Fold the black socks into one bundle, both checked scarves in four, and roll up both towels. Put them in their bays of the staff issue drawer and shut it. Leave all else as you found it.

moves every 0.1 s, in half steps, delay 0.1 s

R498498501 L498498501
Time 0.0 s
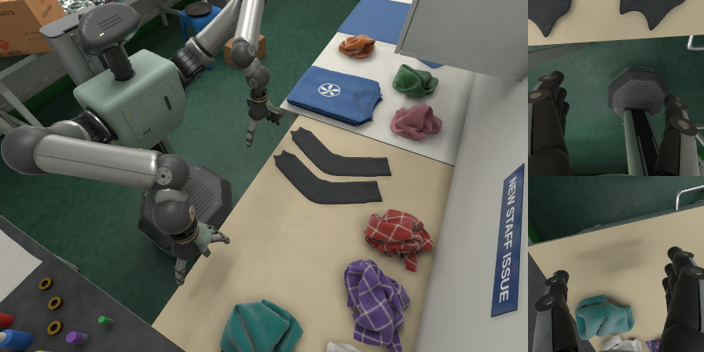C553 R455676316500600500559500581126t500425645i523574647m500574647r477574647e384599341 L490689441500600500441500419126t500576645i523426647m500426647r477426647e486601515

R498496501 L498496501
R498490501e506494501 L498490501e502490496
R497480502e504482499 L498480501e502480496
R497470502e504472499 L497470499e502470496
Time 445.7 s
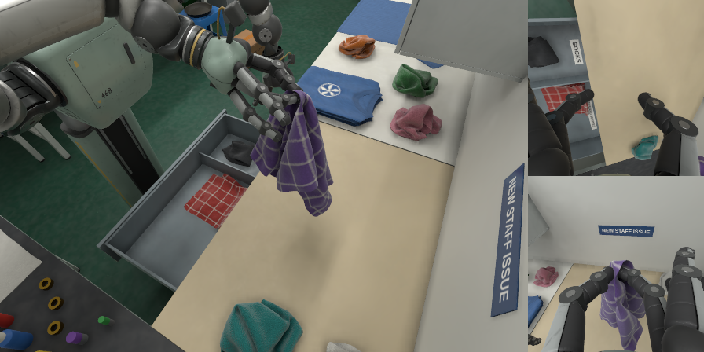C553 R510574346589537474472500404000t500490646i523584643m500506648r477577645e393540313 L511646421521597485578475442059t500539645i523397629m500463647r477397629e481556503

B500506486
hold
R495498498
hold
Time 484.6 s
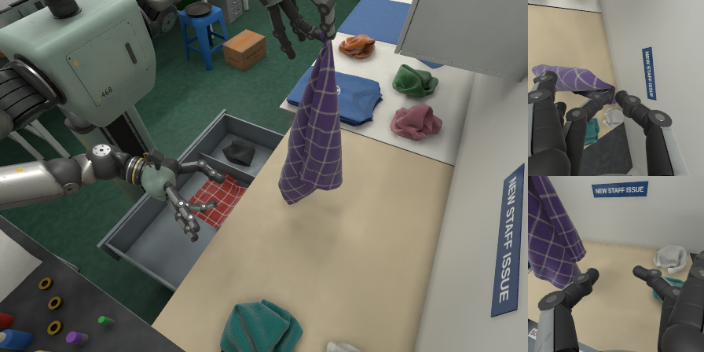C553 R470626335596527487487501401045t500468645i523601631m500530646r477602629e350574290 L524560370566574488554442440000t500508646i523419644m500492648r477422645e444520446

hold
hold
hold
hold
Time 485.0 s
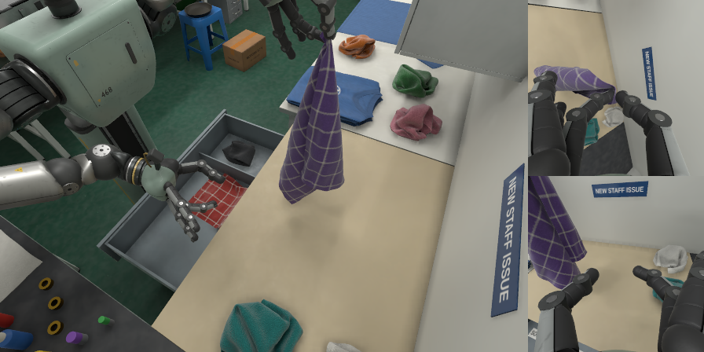C553 R470626334596527487487501401045t500468645i523601631m500530646r477602629e350574290 L524560370566574488554442440000t500508646i523419644m500492648r477422645e444520446

hold
hold
hold
hold
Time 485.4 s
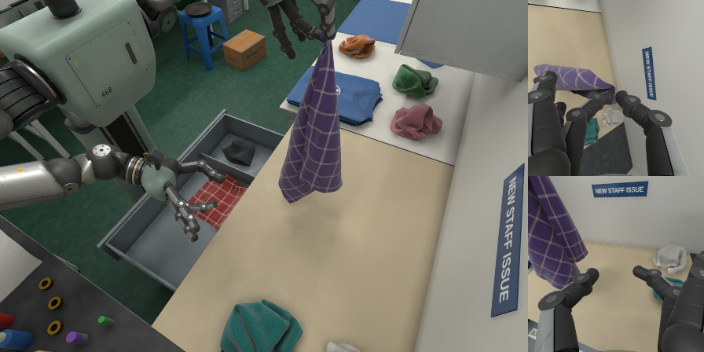C553 R470626334596527487487501401045t500468645i523601631m500530646r477602629e350574290 L524560370566574488554442440000t500508646i523419644m500492648r477422645e444520446

hold
hold
hold
hold
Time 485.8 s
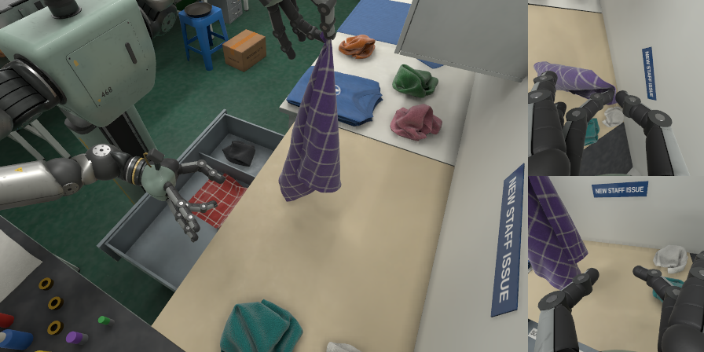C553 R470626334596527487487501401045t500468645i523601631m500530646r477602629e350574290 L524560370566574488554442440000t500508646i523419644m500492648r477422645e444520446

hold
hold
hold
hold
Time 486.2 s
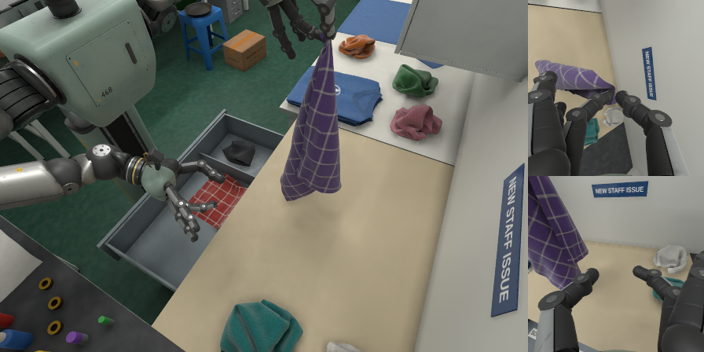C553 R470626335596527487487501401045t500468645i523601631m500530646r477602629e350574290 L524560370566574488554442440000t500508646i523419644m500492648r477422645e444520446

hold
hold
hold
hold
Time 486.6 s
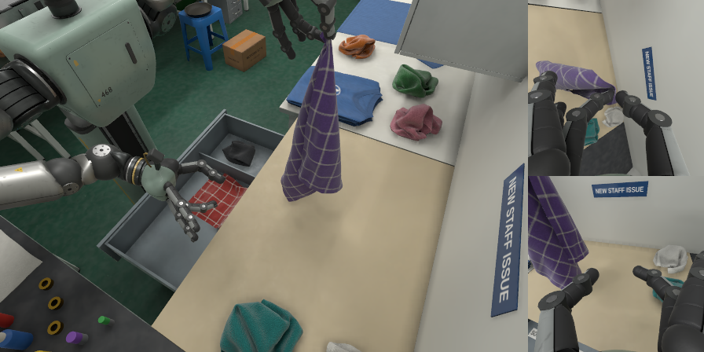C553 R470626335596527487487501401045t500468645i523601631m500530646r477602629e350574290 L524560370566574488554442440000t500508646i523419644m500492648r477422645e444520446

hold
hold
hold
hold
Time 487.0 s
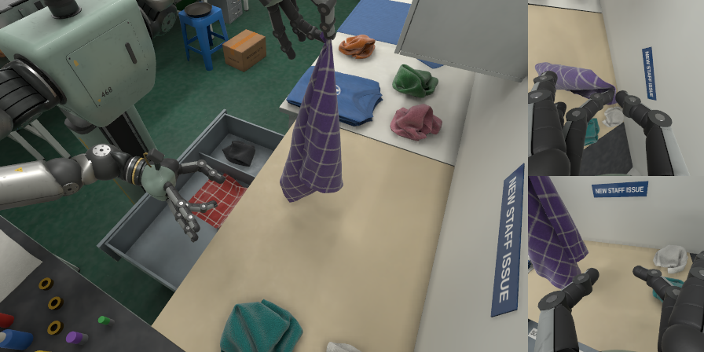C553 R470626334596527487487501401045t500468645i523601631m500530646r477602629e350574290 L524560370566574488554442440000t500508646i523419644m500492648r477422645e444520446

hold
hold
hold
hold
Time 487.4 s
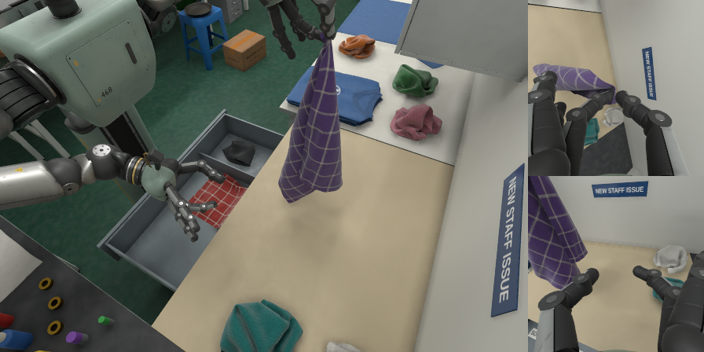C553 R470626334596527487487501401045t500468645i523601631m500530646r477602629e350574290 L524560370566574488554442440000t500508646i523419644m500492648r477422645e444520446

hold
hold
hold
R521506518499500503500t500501500i500502498e541492500
R542512532499500507500t500504500m500496500e574488503
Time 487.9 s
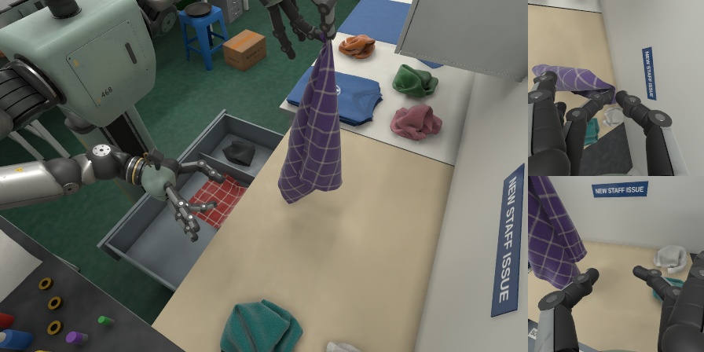C553 R470626334596527487487501401045t500468645i523601631m500530646r477602629e350574290 L524560370566574488554442440000t500508646i523419644m500492648r477422645e444520446

R550516537499500507500t500505500m500493500e583490507
R546516534501500506500t500505500m500496500e575496509
R541514534501498506500t500505500m500496500e575488516
R541512533501498506500t500505500m500496500e576478522 L495496503502500499500
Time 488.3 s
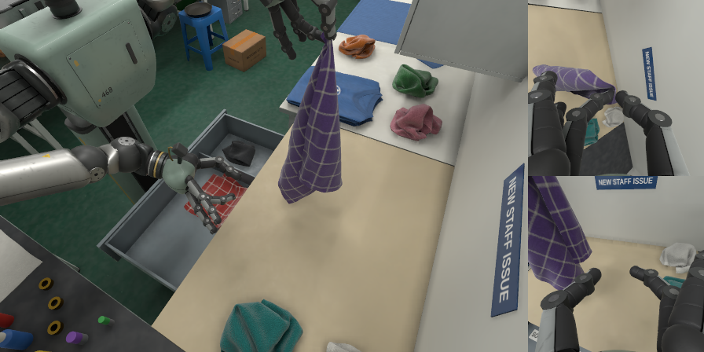C553 R480630341594532488487500401036t500472645i523600632m500526646r477602629e367572291 L525561370566574488555442440000t500508646i523419644m500492648r477422645e444521446

R539512534500498509500t500502500m500499500e574476528
R536514533500500509500t500506499i500502498m500491498r500499501e571480530
R534516534500500509500t500501500i500503497m500499500r500501500e566484530
R533516532500498509500t500503499m500496499e559488529
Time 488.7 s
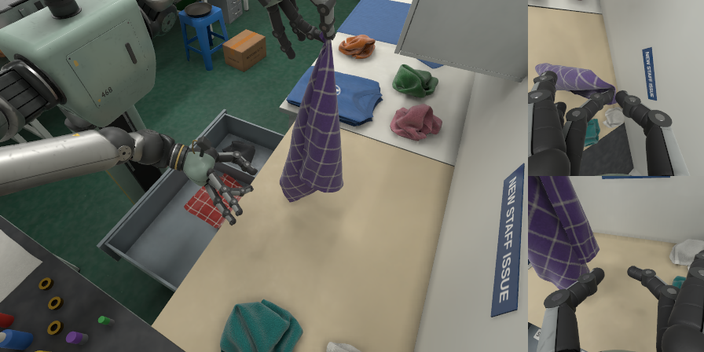C553 R489634348592537489488500401029t500476645i523600632m500522646r477602629e383568297 L524560370566574488554442439000t500508646i523419644m500492648r477422645e444521446

R530514529500498509500t500509497i500501499m500488496r500495504
R525514530501500506500t500501500i500503497m500499500r500499500
R523516530t500504499i500502499m500494499r500499500
R522516527t500496502i500504496m500508503r500502498
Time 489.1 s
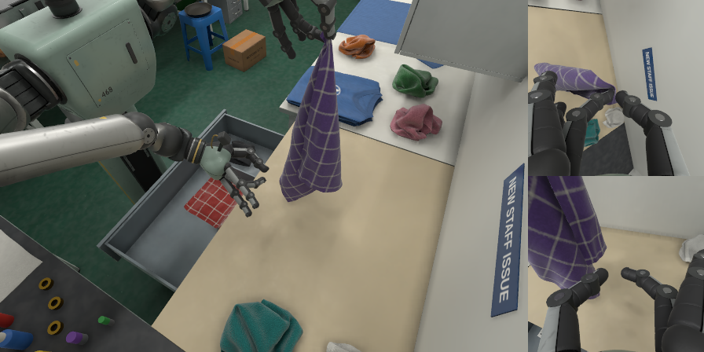C553 R495638354590543490489500401014t500481643i523598633m500513644r477597634e394566303 L524560370566574488554442439000t500508646i523419644m500492648r477422645e444520446

R521516525499500498500m500506502
R519514526
R516514525499500498500
R516514525
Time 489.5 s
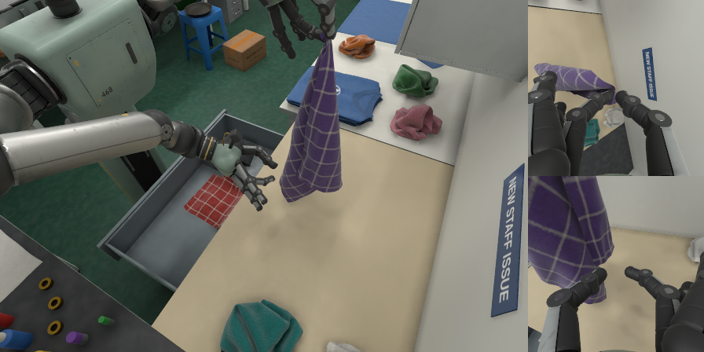C553 R500642359590543489488500401024t500478645i523602630m500520646r477595635e402568307 L524560370566574488554442439000t500508646i523419644m500492648r477422645e443520446

R515516524500500496500r500505496
R511514521
R505508513
Rr500504496
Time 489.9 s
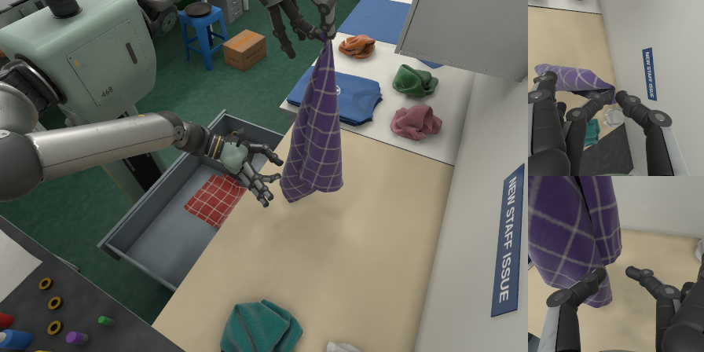C553 R504645364591541489488500401025t500478645i523602629m500520646r477598633e408571310 L524560370566574488554442439000t500508646i523419644m500492648r477422645e443520446

Rr500503497
Rr500503497
R498498501
hold
R501504502t500496500m500504500
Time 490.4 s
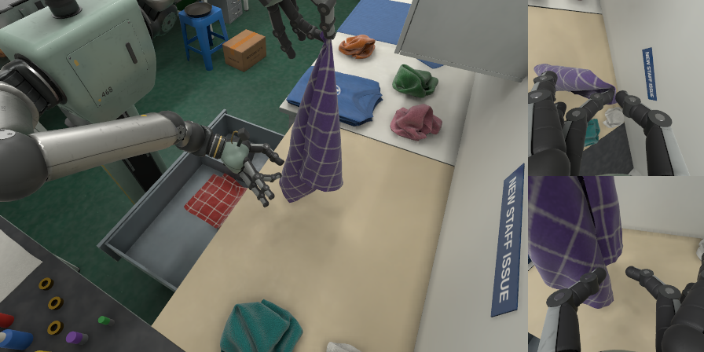C553 R504646364591540489488500401025t500478645i523602629m500520646r477599632e409572310 L524560370566574488554442439000t500508646i523419644m500492648r477422645e443520446

R503516501
R505522502t500496500m500504500
R507524501
R510522501
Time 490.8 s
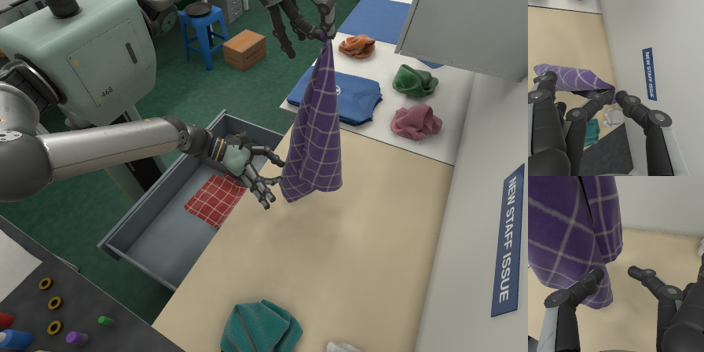C553 R505649364591540489488500401032t500474645i523602629m500524646r477599632e410573311 L524560370566574488554442439000t500508646i523419644m500492648r477422645e444520446

R511520503
R512516505
R513516502
R514516504r500504496
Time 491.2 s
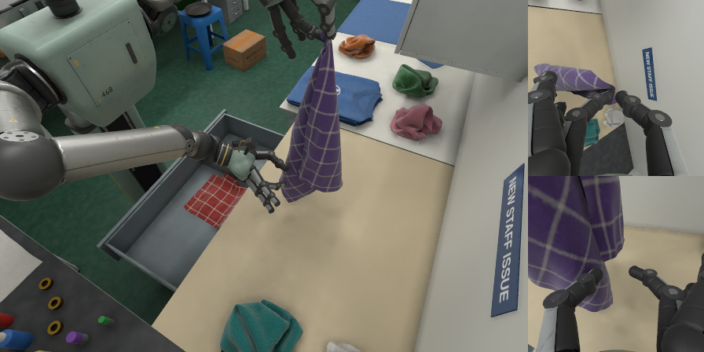C553 R508653364591540489488500401034t500473645i523602629m500525646r477599632e413575313 L524560370566574488554442439000t500508646i523419644m500492648r477422645e443520446

R515512503
R516510505
R519510506
R522510506
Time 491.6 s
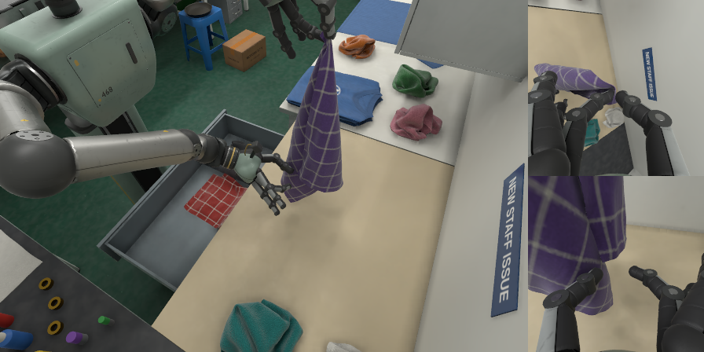C553 R511657365591540490489500401034t500473645i523602629m500525646r477599632e415577315 L524560370566574488554442439000t500508646i523419644m500492648r477422645e443520446

R524506507
R518504508
hold
hold
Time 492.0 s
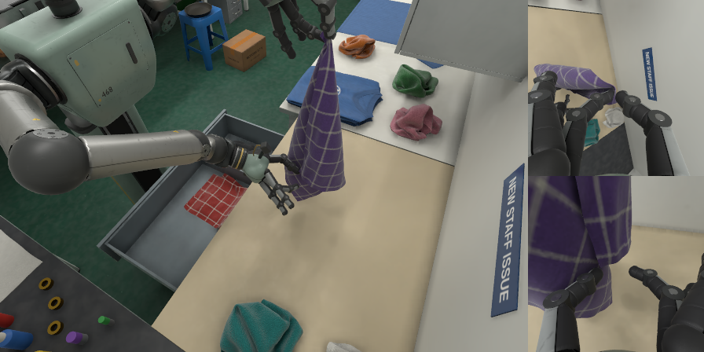C553 R516659366591540490489500401034t500473645i523602629m500525646r477599632e418579318 L524560370566574488554442439000t500508646i523419644m500492648r477422645e443520446

hold
hold
hold
hold
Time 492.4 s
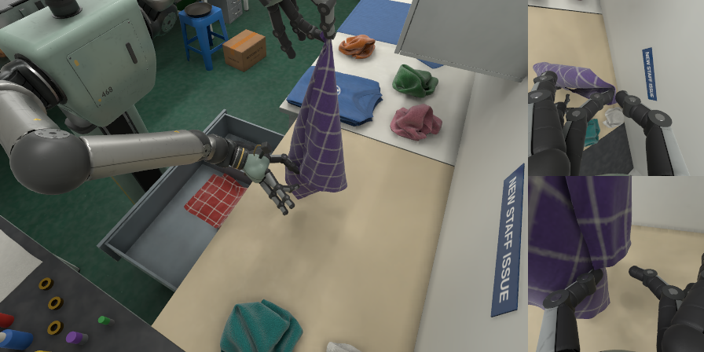C553 R516659366591540490489500401034t500473645i523602629m500525646r477599632e418579318 L524560370566574488554442439000t500508646i523419644m500492648r477422645e443520446

hold
hold
hold
hold
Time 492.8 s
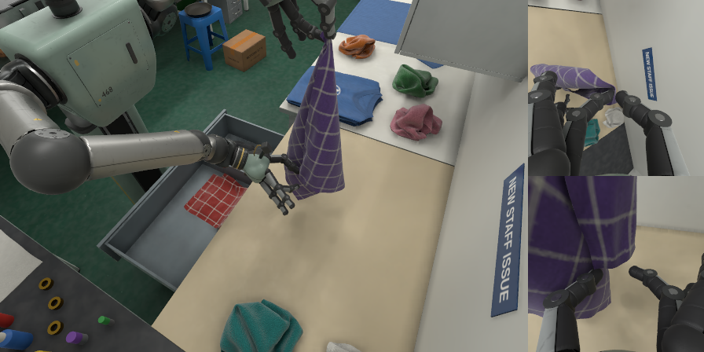C553 R517659366591540490489500401034t500473645i523602629m500525646r477599632e418579318 L524560370566574488554442439000t500508646i523419644m500492648r477422645e443520446

hold
hold
hold
hold
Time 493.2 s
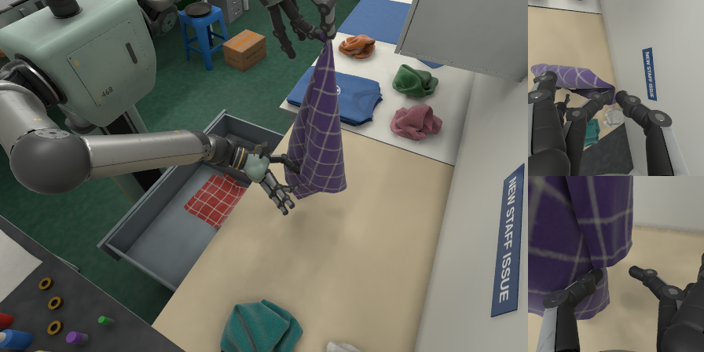C553 R516659366591540490489500401034t500473645i523602629m500525646r477599632e418579318 L524560370566574488554442439000t500508646i523419644m500492648r477422645e443520446

hold
hold
hold
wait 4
R507500505
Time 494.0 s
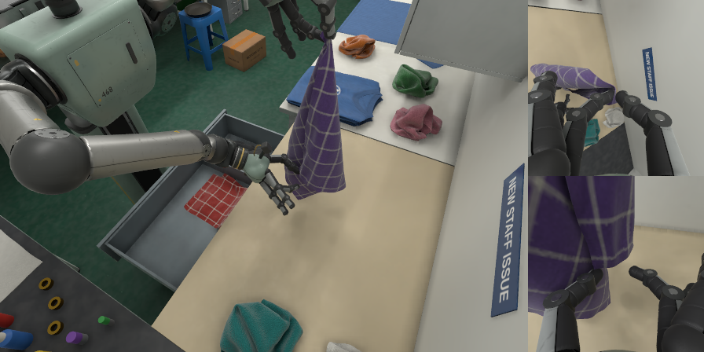C553 R516659366591540490489500401034t500473645i523602629m500525646r477599632e418579318 L524560370566574488554442439000t500508646i523419644m500492648r477422645e443520446

R516500509
R517500511
R516500509
R514500508
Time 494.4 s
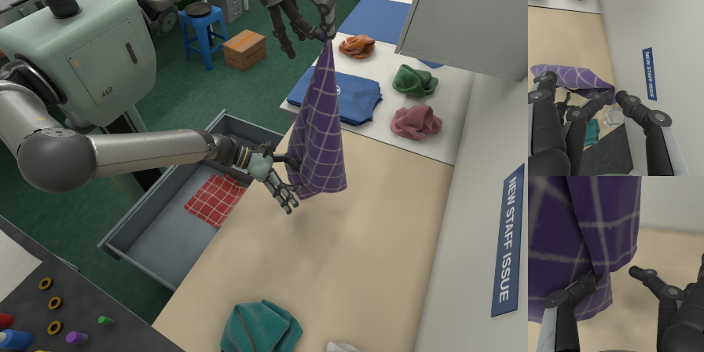C553 R519659367591540490489500401034t500473645i523602629m500525646r477599632e420580319 L524560370566574488554442439000t500508646i523419644m500492648r477422645e443520446

R511498508
R508498507
R506498506
R502494504
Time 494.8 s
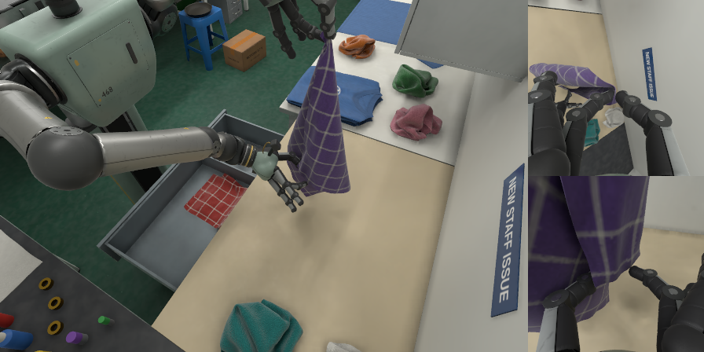C553 R522659369591540490489500401034t500473645i523602629m500525646r477599632e422581321 L524560370566574488554442439000t500508646i523419644m500492648r477422645e443520446

R501490502
R501484502
R501478502
R501474502
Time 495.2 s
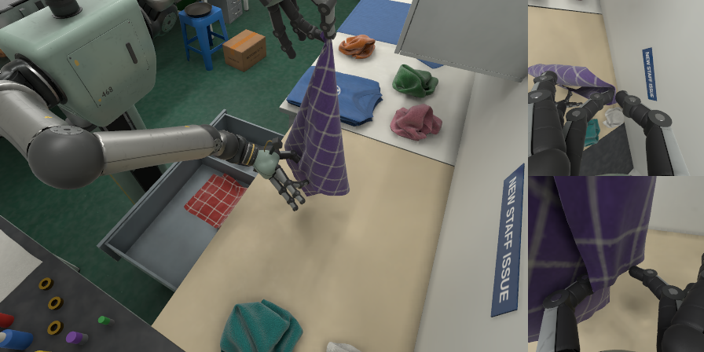C553 R523657369591540490489500401034t500473645i523602629m500525646r477599632e422580321 L524560370566574488554442439000t500508646i523419644m500492648r477422645e443520446

R498476501
R498482501
hold
R499498503
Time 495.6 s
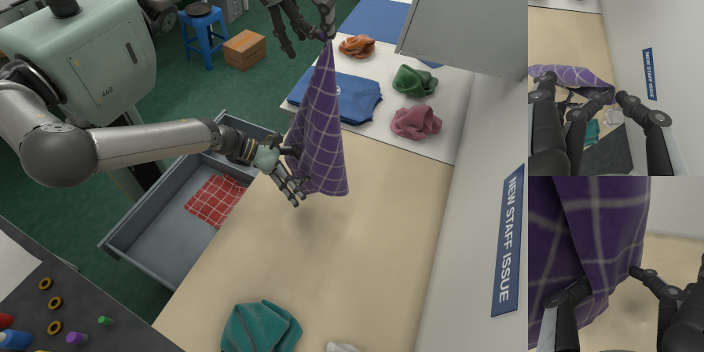C553 R523653369591540490489500401034t500473645i523602629m500525646r477599632e421578320 L524560370566574488554442439000t500508646i523419644m500492648r477422645e443520446

hold
hold
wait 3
R495496503t500502500m500499500r500503497
R489496506t500504499i500500501m500495499
